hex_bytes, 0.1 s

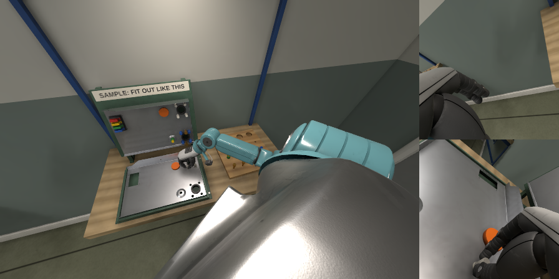R -109 590 386, -4 100 1, -100 -4 7, 0, tips 16 38 124, 17 59 125, 7 45 62. L -447 379 -98, 0 100 0, 76 0 -65, 96, tips 15 12 123, 21 -106 124, 4 -106 125. Base. Head -50 46. Camera 633, 0 72 69, 100 0 0

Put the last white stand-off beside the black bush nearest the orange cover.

800800800800800800FFC800800800800800800800800800800800800800800800000800800800800800800800800800800800800800800
